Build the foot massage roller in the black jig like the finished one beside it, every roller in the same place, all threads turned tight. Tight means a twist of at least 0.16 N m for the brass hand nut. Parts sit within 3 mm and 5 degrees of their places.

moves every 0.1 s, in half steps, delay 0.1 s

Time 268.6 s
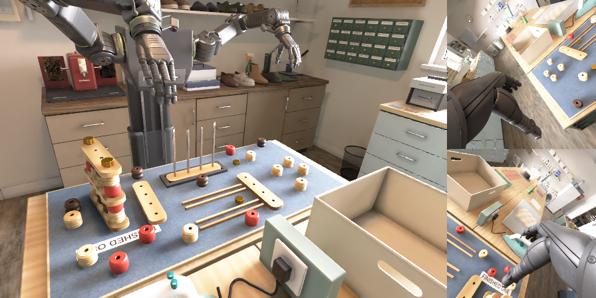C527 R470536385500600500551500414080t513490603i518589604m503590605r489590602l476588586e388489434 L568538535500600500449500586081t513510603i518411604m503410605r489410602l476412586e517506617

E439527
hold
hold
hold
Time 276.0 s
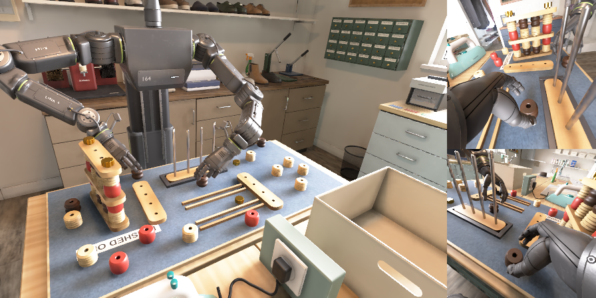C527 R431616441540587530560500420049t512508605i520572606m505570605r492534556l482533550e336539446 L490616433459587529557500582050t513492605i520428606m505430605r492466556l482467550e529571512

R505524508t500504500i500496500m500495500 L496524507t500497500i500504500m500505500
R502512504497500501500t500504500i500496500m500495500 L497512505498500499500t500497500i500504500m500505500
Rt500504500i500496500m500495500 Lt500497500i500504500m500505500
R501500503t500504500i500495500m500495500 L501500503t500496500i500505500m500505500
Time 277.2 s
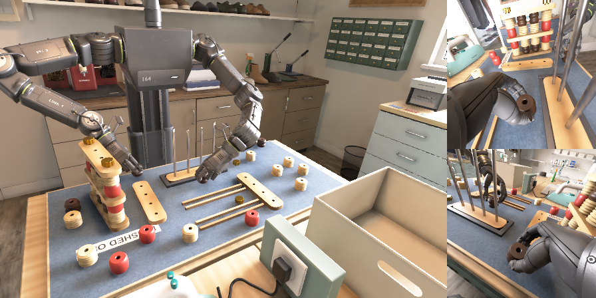C527 R431616441540587529560500420032t513516605i520560606m505560606r492534554l482533549e336539446 L489615434460587528557500582033t512486605i520441606m505441605r492466555l482467550e531570513

R501418503t502522494i499489497m500489496l500500498 L500368504t502475493i499512497m499512496l501499498
R501432503t502524493r500500498l500500498 L499358506500502500500t502473492i498513497m499514495r500500498e534432490
R501448503i499489497m499488496r500500498l500500498 L500358512498506499500t503470490i498515496m499515494r500500498l500500498e538416490
R501468503t502525493i498488497r500500498 L496366530498512496500t503469490m500516494r500500498l500500498e542408500
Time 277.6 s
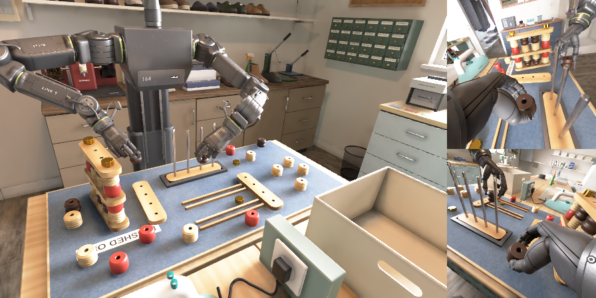C527 R431602441540587529560500420031t513516604i520560605m506560605r492534551l482533546e331534451 L489592434460587528558500582031t513484605i520441605m505441605r492466552l482466547e538559512

Rr500500498l500501498 L491380553495518492500i498516495r500500498e545410515
Rt502526493r500501498 L489416577495520492500t502470490r500500498l500500498e545430534
Rt502526492i499487497m500487496 L488452591494518494500e541456548
Rt502527492r500501499l500501499 L490480583496514495500r500499498l500499498
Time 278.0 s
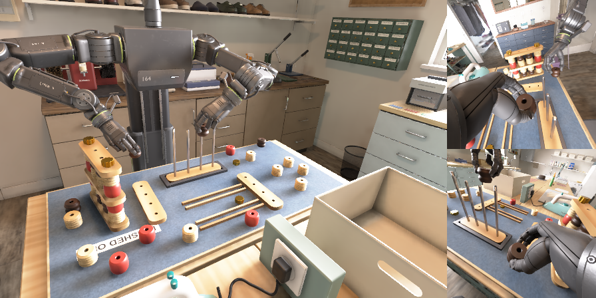C527 R431599441540587529560500420031t513516604i519560605m505560605r492534549l482534544e330533452 L488575441466589529564500577031t514484605i519441605m505441605r492466550l482466545e544548514

Rt502527491m500486495 L491494565497512498500
Rt502528491i498486496r499501499l500501499 L495500539
L498502520500504500500
Rt502529491 Lr500499499l500499500
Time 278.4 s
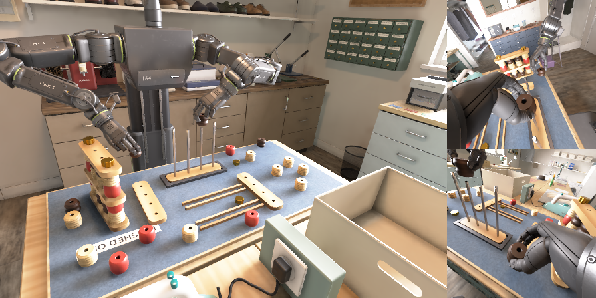C527 R431599441540587529560500420031t513517604i520560605m505560605r492535548l482535543e330533452 L487572452470591529569500572031t514484605i519441605m505441605r492465548l482466543e549545522

Rt502529490i498485496m500485494r500501499
hold
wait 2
L499502502498500499500
L497506501496500500500
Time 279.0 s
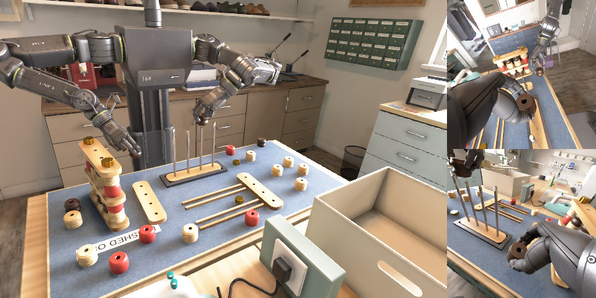C527 R431599441540587529560500420030t513517604i519560605m505560605r491536547l482535543e330533452 L487573453470591529570500572031t514484605i519441605m505441605r492465547l482465543e549545522

L496510502
L498512503
L500516504
L501518503t501469490r499499500
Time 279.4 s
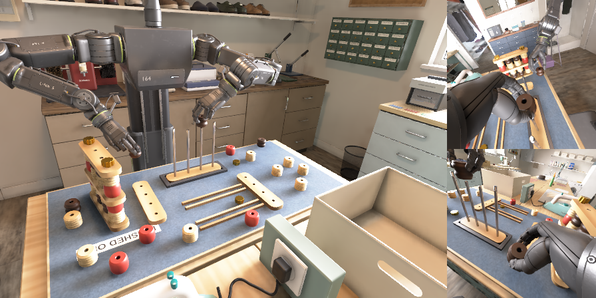C527 R431599441540587529560500420030t513517604i519560605m505560605r491536547l482535543e330533452 L486574453470591527570501572031t514484605i519441605m505441605r492465547l482465543e549547522

L501514503
hold
hold
hold
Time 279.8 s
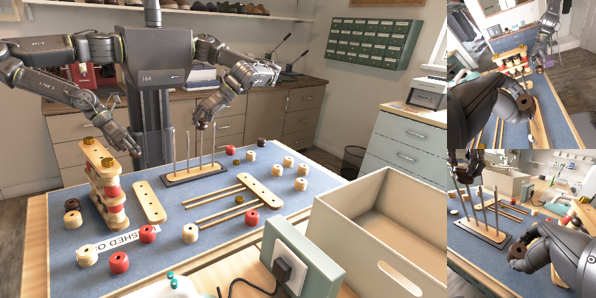C527 R431599441540587529560500420030t513517604i519560605m505560605r491536547l482535543e330533452 L486577453470591527570501572031t513484605i519441605m505441605r491464547l482465543e548547523

hold
L501520503
L501546503
L501578503
L501600503
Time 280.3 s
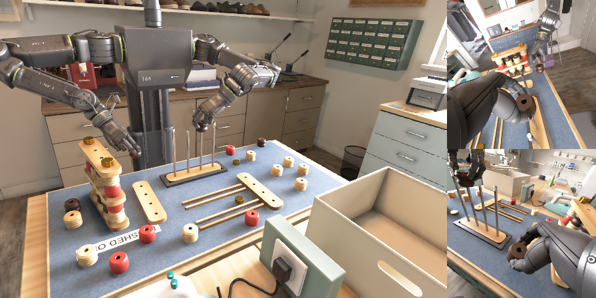C527 R431599441540587529560500420030t513517604i519560605m505560605r491536547l482535543e330533452 L486580453470591527570501572031t513484605i519441605m505441605r491464547l481465543e548549523

L501614503e487546506
L500620504
L501620503
L501614503
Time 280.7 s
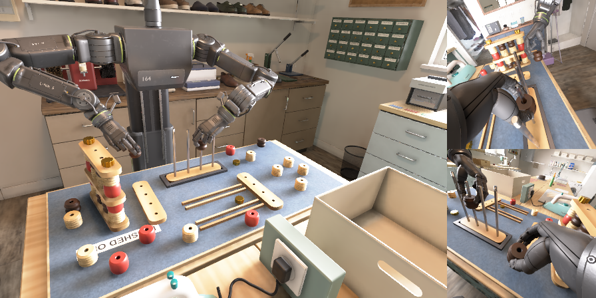C527 R431599441540587529560500420030t513517604i519560605m505560605r491536547l482535543e330534452 L486598453470591528570501572031t513484605i519441605m505441605r491464547l481465543e546557524

L501594503
L500570504
L501540503
hold
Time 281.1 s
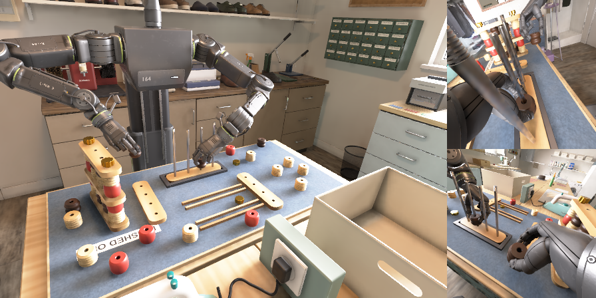C527 R431599441540587529560500420030t513517604i519560605m505560605r491536547l482535543e330534452 L486615453470591528570501572031t513484605i519441605m505441605r491464547l481465543e542564525

L501504503
hold
hold
R513490510500492500500 Lt501484496i500508498m500509497
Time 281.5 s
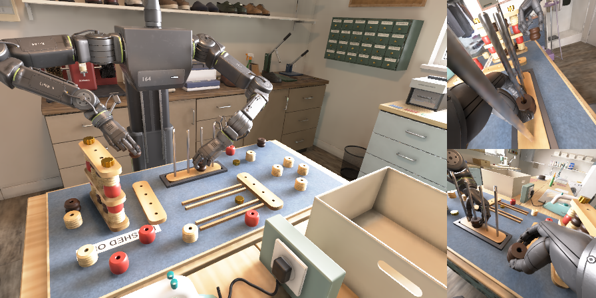C527 R431599441540587529560500420030t513517604i519560605m505560605r491536547l482535543e330534452 L486617453470591527570501572031t513484605i519441605m505441605r491464547l481465543e542565525

R526480518499482502500 L502498501t500501500i500501500m500501500
R548464529499468502500 Li500499500m500499500
R566452537498458503500 L504496500t500501500i499498500m500498500
R582438547496448502500e575468426 L512490491t500501500i499498500m500498500
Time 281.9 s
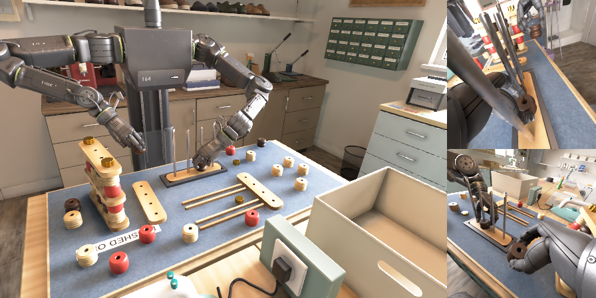C527 R438595445534587535571500430030t513517604i519560605m505560605r491536547l482535543e335533446 L486617452470591527570501572036t513487605i520439605m505439606r491464547l481465543e542565525

R592432553496440502500e596452418 L526480480500498500500t500502500i500498500m500498500e498494492
R596428553495436501500e614436419 L551468470500492500500t500506500i500492500m500492500r500502502l500502502e505478487
R596430550495434501500e622430429 L571464468500482500500t500509500i500488500m500488500r500501503l500501502
R593434539495434501500 L587470487500464500500r500501506l501502504
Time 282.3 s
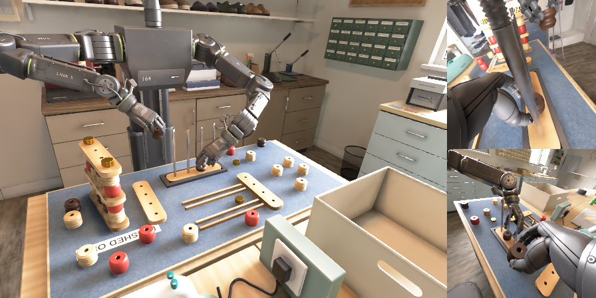C527 R453583453518589541592500460030t513517604i519560605m505560605r491536547l482535543e352524433 L494613448469591526566501575049t513493605i519430606m505431606r491465549l481466544e543562523

R590440528495434501500 L591482512501450503500t500503500l501500503
R588448509496436500500 L593492532501440503500i501499500l500500502
R583456494496436500500 L590496540501434503500r500500502l500500501
R571468475497440498500 L590500540501434503500l500500501
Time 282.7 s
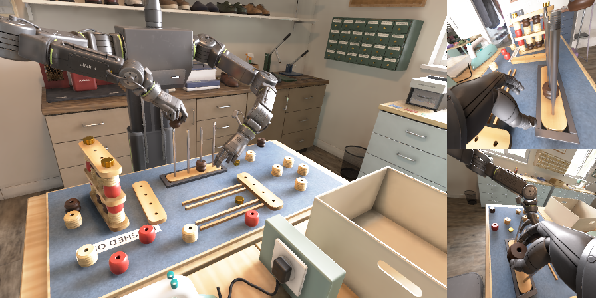C527 R467575455501591542600501496030t513517604i519560605m505560605r491536547l482535543e372518426 L509611450461591516539501592057t513496605i520426606m505426606r491466554l482466548e549560536

R557480460498446496500 L588500539501434503500l500500501e526470588
R540490456499456497500 L587500538502434504500l500500501
R525496462499468497500 L586498540500434504500r500501501
R513498478499482497500 L585498542500434504500l501500501
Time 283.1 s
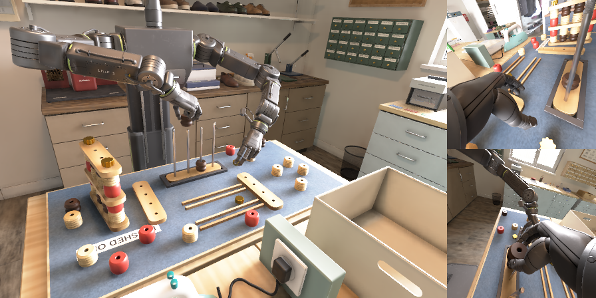C527 R475572449491591540598500522030t513517604i519560605m505560605r491536547l482535543e382522424 L522611455456590502506501600057t513496605i520426606m505426606r491466555l481467549e552556548

L585498542500434504500
L585498542501434503500
L586498540499434502500l500501501
L584500539498434503500
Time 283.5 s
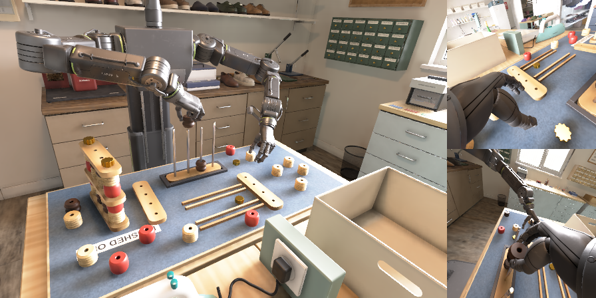C527 R476572447490591539596499527030t513517604i519560605m505560605r491536547l482535543e385524423 L537611462457589485468500595057t513496605i520426606m505426606r491467556l482467549e554551561

L584498539498432503500
L584498539498432503500
L582498538498432503500
L582498538497432501500
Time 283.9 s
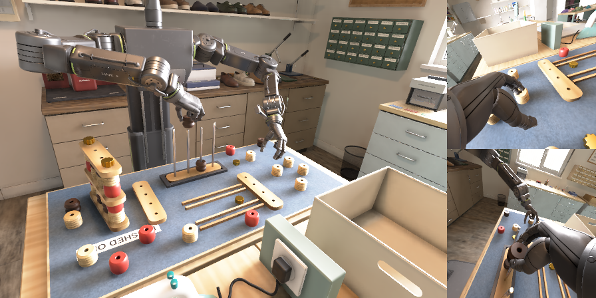C527 R476572447490591539596499527030t513517604i519560605m505560605r491536547l482535543e385524423 L552611468464588469434500575057t513496605i520426606m505426606r491467556l482467550e553549570

L582500538497434501500
L577498535497438501500
L569498530497444501500
Rt501530490i499485496 L551498524497456501500
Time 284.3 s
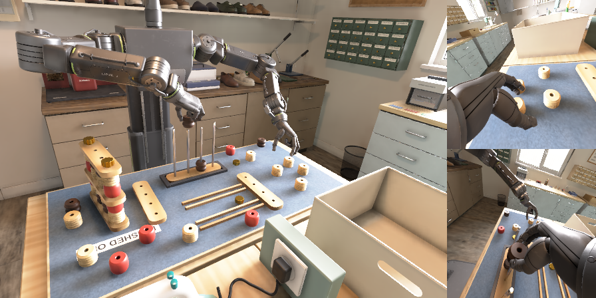C527 R476572447490591539596499527030t513517604i519560605m505560605r491536547l482535543e385524423 L568611474479587456410500543057t513496605i520426606m505426606r491467556l482467550e552549575

L536498517498468499500
L519500511500480500500
L509498505
hold
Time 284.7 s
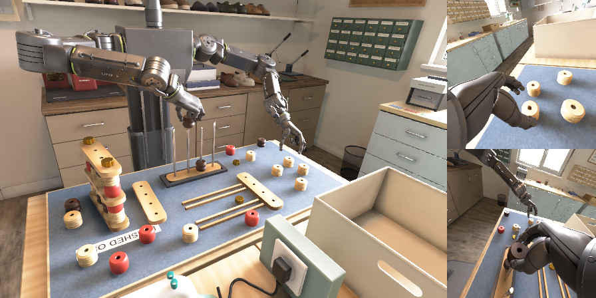C527 R476572447490591539596499527030t511517604i520559605m506560605r491536547l482535543e385524423 L573611476485587452405500530057t513496605i520426606m505426606r491467556l482467550e552549575

hold
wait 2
Rt504530490m499484494
hold
hold
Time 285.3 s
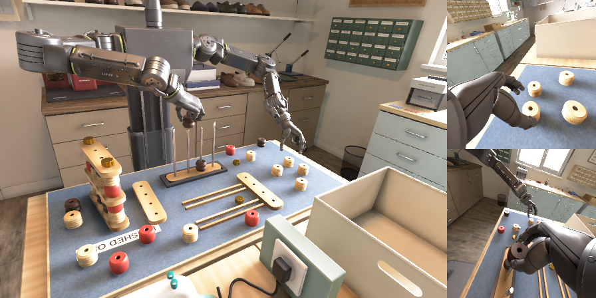C527 R476572447490591539596499527030t512517604i520559605m505560605r491536547l482535543e385524423 L573611476486587452404500529057t513496605i520426606m505426606r491467556l482467550e552549575

hold
hold
R494498499 L496498500
L494498499
hold
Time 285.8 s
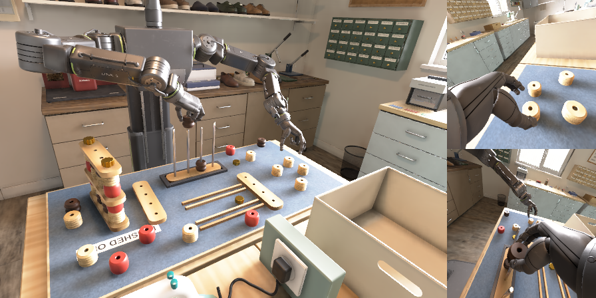C527 R476572447490591539596499527030t512517604i520559605m505560605r491536547l482535543e385524423 L573611475486587453404500529057t513496605i520426606m505426606r491467556l482467550e552549575

hold
hold
hold
R496504502499500502500 L497516498t500496500i500504500m500505500
R495510501 L494532494
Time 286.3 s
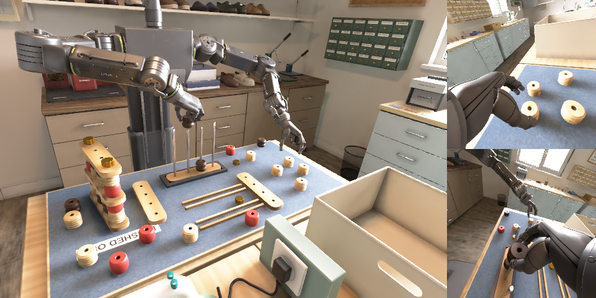C527 R476572446490591539596499527030t512517604i520559605m505560605r491536547l482535543e385524423 L573611475486587452404500529057t513496605i520426606m505426606r491467556l482467550e552549575

R497514501 L493544491i500504500m500505500e498524480
R497514501499500502500 L493544491t500496500i500504500m500505500
R497516501 L495534492i500505500m500505500
R497516501 L496522495t500496500i500505500m500506500
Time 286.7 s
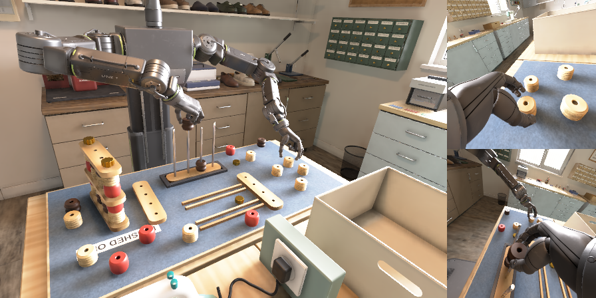C527 R476575446488591539596501527030t512517604i520559605m505560605r491536547l482535543e385525423 L572618474485587452404500529046t513491605i520432606m505433606r491467556l482467550e551553573

R496512502t504530490 L497512498t500496500i500505500m500506500
Lt500496500i500506500m500506500
Lt500496500i500506500m500506500
R497500501 Lt499500500i500506500m500501500
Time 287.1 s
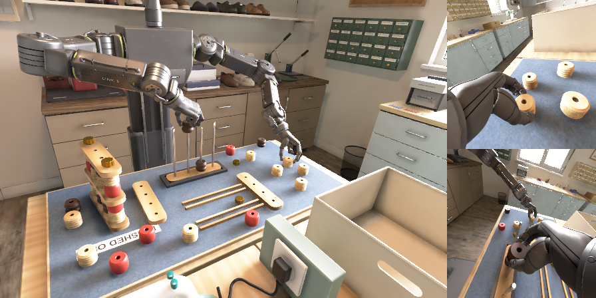C527 R476577447488591539596501527030t513517604i520559605m505560605r491536547l482535543e386526423 L572620473486587452404500529035t513487605i520440606m505440606r491467556l482467550e551555571

Li500506500
Lt500494499i499503499m500504498
R497510501 L497490501t501480496i499507498m500510497r500499498l501499498
R497528501 L497476501t502474494i498510497m500512496r500500497
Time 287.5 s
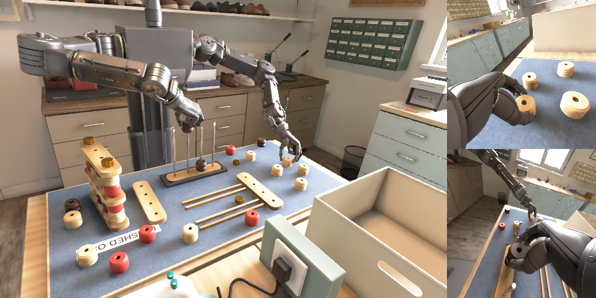C527 R476577446488591539596501527030t513517604i520559605m505560605r491536547l482535543e386526423 L572620473486587453404500529032t513486605i520442605m505441605r491466555l482467550e551555571

R497554501e508524498 L497456501t502476494l501500498
R497580501e514536499 L497434501t502476494i498512497m499513496r500500498l500500498
R496598500e516546500 L497420501t502476494r500500498
R495610501e515556502 L496414502t502475493m499514495r500500498l500500498
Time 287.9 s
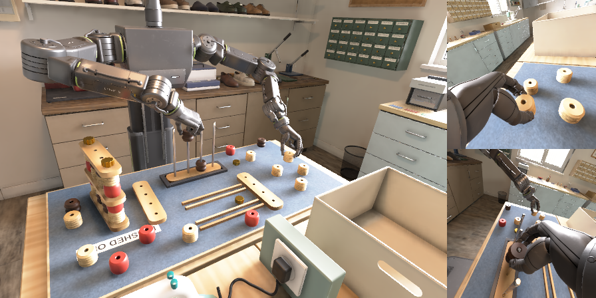C527 R476589446488591539596501527030t513517604i520559605m505560605r491536547l482535543e387531423 L572611473486587453404500529031t513485605i520443605m505442606r491466552l482467547e552550573

R496610502e519560504 L497422501t502474493i499512496r500500498l501499498
R496610502e519562507 L497438501r500500498
R497594501e516554508 L497458501500502500500t502473492i499513496r500499498l500499498
R497574501e516546508 Lm500514494r500499498
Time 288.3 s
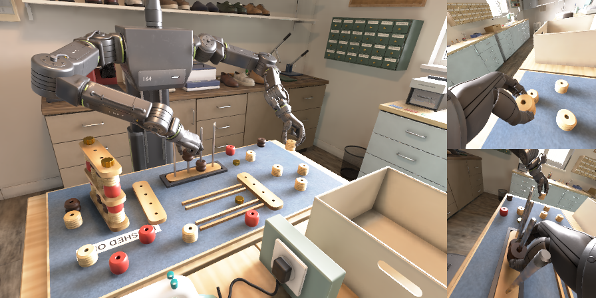C527 R476607446488591539596501527030t513517604i520559605m505560605r491536547l482535543e390541424 L572600473486587453404500529031t513485605i520443605m504442606r492466550l482466545e552545575

R496548500e509528505 Lt502472492i498513496m500515494r500499498l500500498
L496496502t503471491l500499499
Lr500499499
R496502502 Lt503470491i498514496r500499499
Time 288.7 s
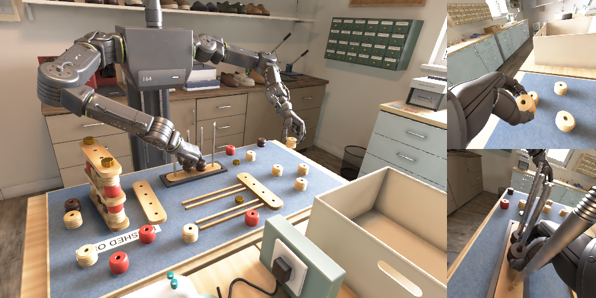C527 R476613446488591539596501527030t513517604i520559605m505560605r491536547l482535543e391545424 L572599473485587453404500529030t513485605i520443605m505442605r492465548l482465543e553545575

hold
Lt502469490m500516493r500499499
R497498501500498500500t502523494i498489497m500488496 L494496499t502468489i498515495
Rt501508499i499496499m500496499 L480488498500506500500
